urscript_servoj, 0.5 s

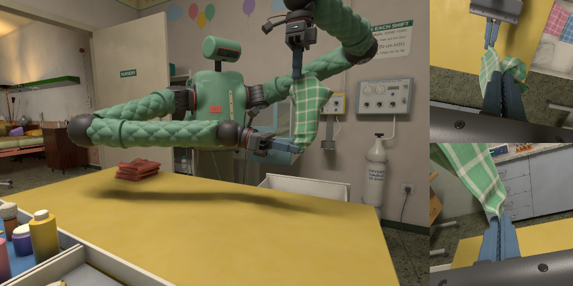R joints 73 42 -85 117 5 -28 72, 795 44 1027, 66 73 -17, 74 -67 0, 2. L joints 112 32 -92 97 109 -96 -66, 765 60 1232, 0 -1 -100, -74 67 -1, 4. Torso joints 653. Base. Camera 1330 -298 1143, -97 20 -16, 21 98 -2
servoj([1.2754, 0.7367, -1.4901, 2.0435, 0.0943, -0.4899, 1.2601]) # right
rq_move(251) # right
servoj([1.9468, 0.5608, -1.6099, 1.6964, 1.8973, -1.6768, -1.1547]) # left
rq_move(246) # left
set_torso([0.653])
set_base([0.000, 0.000, 0.0000])

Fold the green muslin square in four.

servoj([1.4063, 0.7896, -1.5997, 2.1071, 0.2480, -0.5249, 1.2225]) # right
rq_move(255) # right
servoj([1.9461, 0.5618, -1.6104, 1.6992, 1.8961, -1.6753, -1.1533]) # left
rq_move(243) # left
set_torso([0.655])
set_base([0.000, 0.000, -0.0003])
